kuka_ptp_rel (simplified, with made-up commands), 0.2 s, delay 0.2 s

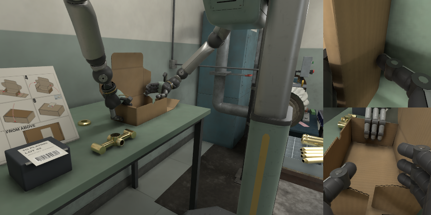R joints 43 42 -93 64 -5 61 113, 481 -104 97, 1 99 -14, 97 2 22, 54, tips 0 -37 145, 23 34 146, 0 35 147, -23 36 146. L joints 69 43 -115 90 -30 3 45, 474 146 30, 3 -46 -89, -2 89 -46, 11, tips 0 8 143, 23 -21 145, 0 -21 146, -23 -22 146. Torso joints 888. Base. Camera -155 791 336, 52 -81 -28, -84 -55 2

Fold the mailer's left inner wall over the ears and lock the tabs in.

R: GRIP(55.5)
R: SET_thumb({thumb_x 0.0, thumb_y -1.1, thumb_z 0.0})
R: SET_index({index_x 0.0, index_y 1.1, index_z 0.1})
R: SET_ring({ring_x 0.0, ring_y 1.2, ring_z 0.1})
L: PTP_REL {A1 0.23, A2 0.02, A3 0.15, A4 0.41, A5 -0.29, A6 -0.20, A7 0.29}
L: GRIP(17.1)
L: SET_thumb({thumb_x 0.0, thumb_y 4.4, thumb_z 0.5})
L: SET_index({index_x 0.0, index_y -4.2, index_z 0.5})
L: SET_middle({middle_x 0.0, middle_y -3.9, middle_z 0.2})
L: SET_ring({ring_x 0.0, ring_y -3.9, ring_z 0.2})
